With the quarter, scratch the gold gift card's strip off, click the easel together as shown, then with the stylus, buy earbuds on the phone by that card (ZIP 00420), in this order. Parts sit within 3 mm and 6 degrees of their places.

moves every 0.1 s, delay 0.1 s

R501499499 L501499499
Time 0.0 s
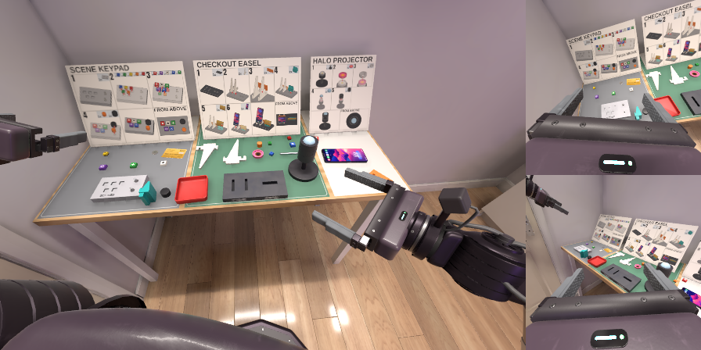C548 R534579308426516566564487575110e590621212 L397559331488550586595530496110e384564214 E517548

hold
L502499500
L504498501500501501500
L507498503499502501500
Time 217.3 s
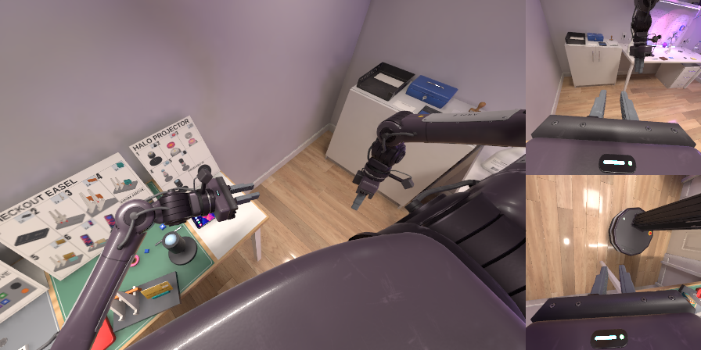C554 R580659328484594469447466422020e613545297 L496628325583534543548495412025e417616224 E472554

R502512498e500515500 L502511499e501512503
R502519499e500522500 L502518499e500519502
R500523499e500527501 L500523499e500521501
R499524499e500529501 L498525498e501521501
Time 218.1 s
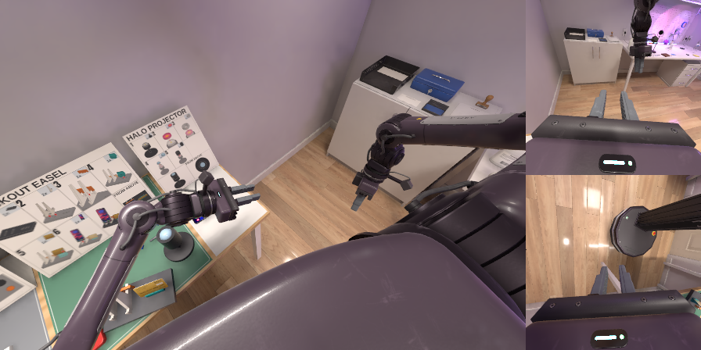C554 R581661329485594469447466422020e614547298 L496629325583534543548495412025e418617224 E472554

R500516499e500520500 L500516499e501520503
R500509499e500513500 L500509499e500515504
hold
hold
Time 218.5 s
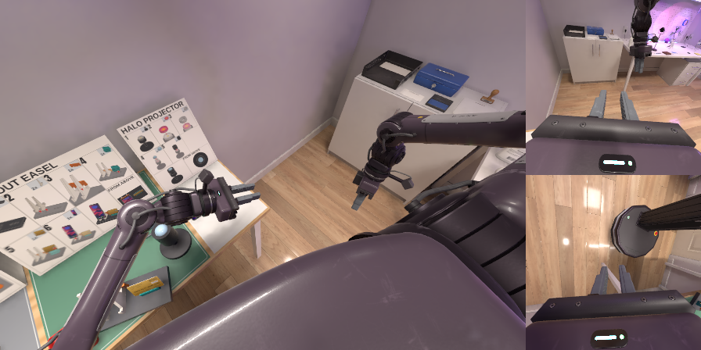C554 R581660329484594469447465422020e613545298 L497628325583534543548495412025e418617224 E472554

hold
hold
hold
E509500
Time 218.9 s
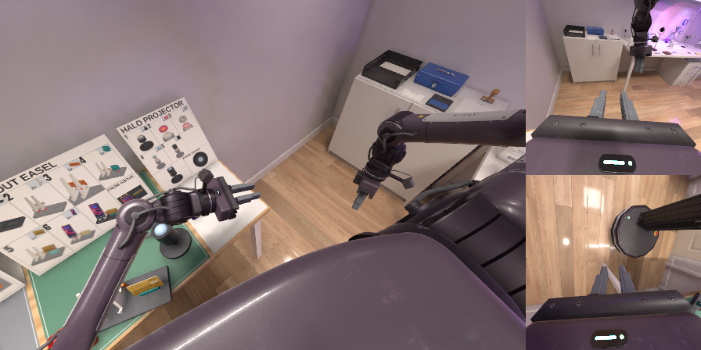C554 R581659329484594469447466422020e613545298 L497628325583534543548495412025e418616224 E472554

E533500
E564500
E587500
E592500
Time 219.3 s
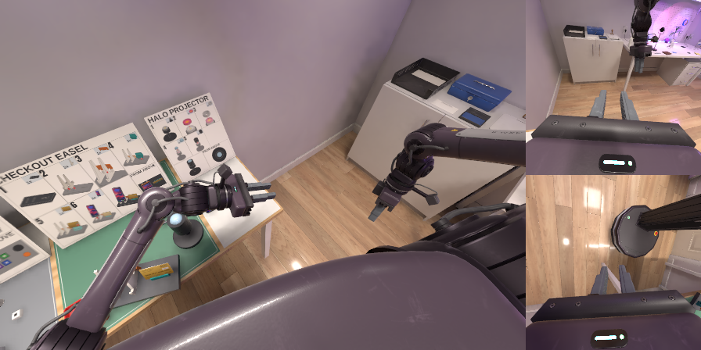C554 R596660314479594472435466432020e623545278 L513628324589534529532495405025e418617238 E482554

L499499499 E574500
E544500
hold
hold
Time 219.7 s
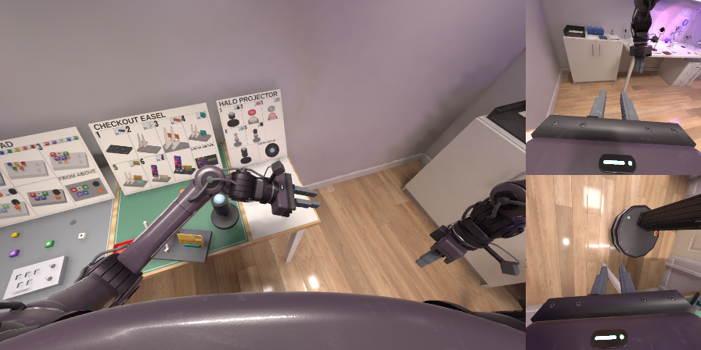C554 R617660282472594479418466455020e632545240 L540628317594534501503495400025e424616263 E499554

hold
hold
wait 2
L486510513500499508540
L474521527499498515540
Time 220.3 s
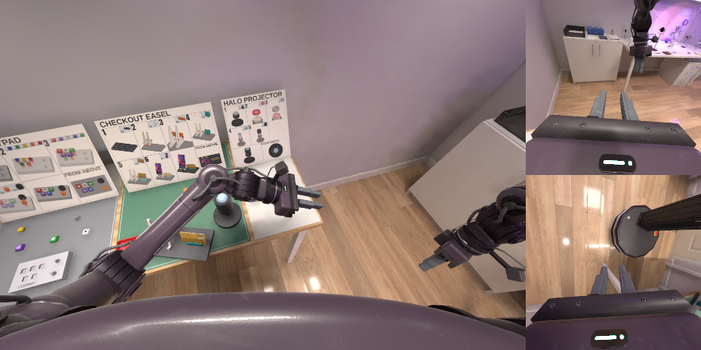C554 R618660281472594480417466456020e632545238 L541628317594534500502495400025e425616264 E500554

L470527532499497517540
L471531531499497517540
L472533529499497517540
L474534527499497517538
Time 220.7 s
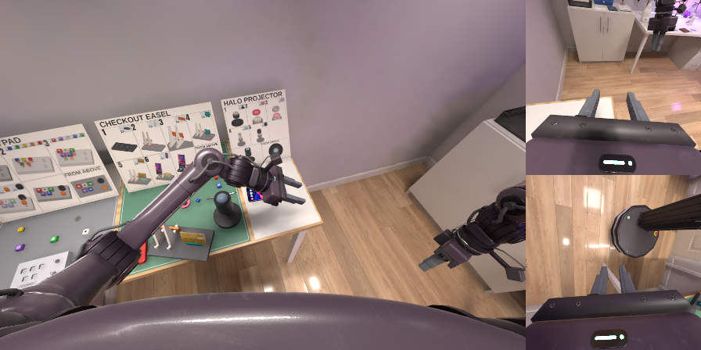C554 R618660281472594480417466456020e632545238 L530639330583556502507494400056e422610273 E500554

L474534526499497516500e509488518
L474534526500497516500e511489517
L474535525500497516500
L475536525500497515500
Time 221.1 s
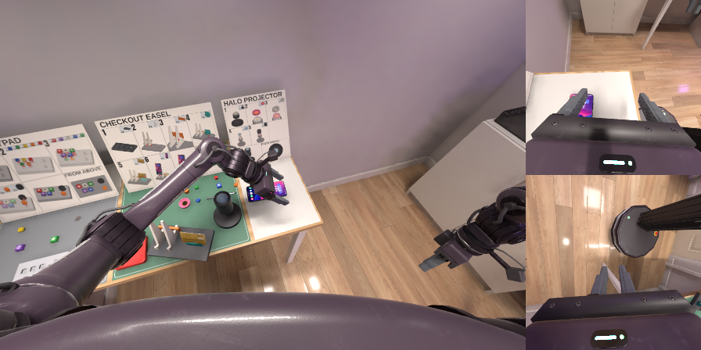C554 R618660281472594480417466456020e632545238 L518655342566575505512495401094e425605281 E500554

L475536525500497515500
L475536524500497515500
L475535524500497514500
L477533522500497512500
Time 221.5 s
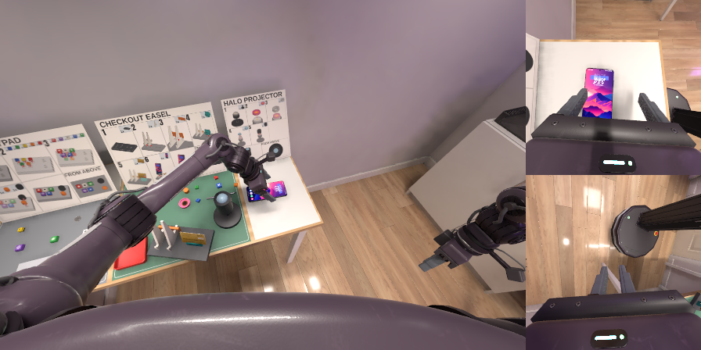C554 R618660281472594480417466456020e632545238 L507672353547588506517498402094e431599289 E500554

L485520513501498507500
hold
R498498498
L499499498500500500500
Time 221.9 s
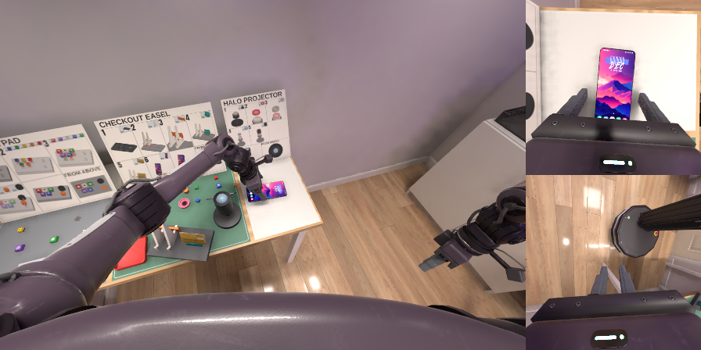C554 R617660281472594480417466456020e632545238 L501681360537593508520500402094e438596292 E500554

L499499498
hold
hold
hold
